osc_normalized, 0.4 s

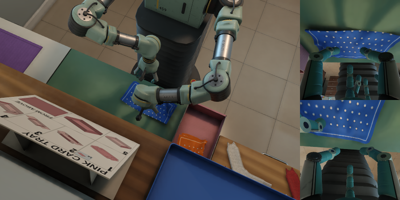R 330 -1 82, 4 1 -100, -42 -91 -3, 58, tips 0 -37 146, 32 18 146, -32 19 146. L 444 67 61, -31 1 -95, 48 -86 -16, 58, tips 0 37 147, 32 -19 147, -32 -18 146. Base. Camera 877 241 1191, -36 -15 -92, -44 90 3

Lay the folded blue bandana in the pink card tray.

[0.006, 0.088, -0.027, -0.045, -0.091, 0.430, 0.19, 0.000, 0.000, 0.000, 0.000, 0.000, 0.000, 0.000, 0.000, 0.000, 0.061, -0.066, -0.026, -0.040, 0.115, -0.076, 0.18, 0.000, 0.000, 0.000, 0.000, 0.000, 0.000, 0.000, 0.000, 0.000, 0.000, 0.000, 0.000]
